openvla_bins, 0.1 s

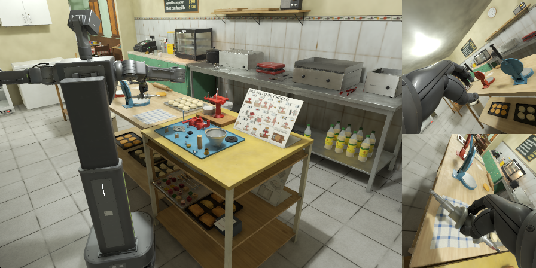R -427 -279 1947, 4 90 44, -21 -42 88, 26, tips 12 21 104, 19 58 105, 4 63 105, -8 36 47, -19 36 43. L -997 -379 1882, 28 42 86, -7 91 -42, 26, tips 12 -20 104, 20 -58 105, 5 -59 105, -9 -34 56, -18 -33 50. Base. Camera 765, -3 -91 -42

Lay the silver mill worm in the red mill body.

147 124 127 128 136 131 35 128 128 128 128 128 128 128 128 128 128 128 128 128 128 128 128 128 128 128 128 128 81 128 128 128 128 128 128 128 128 128 128 128 128 128 128 128 128 128 128
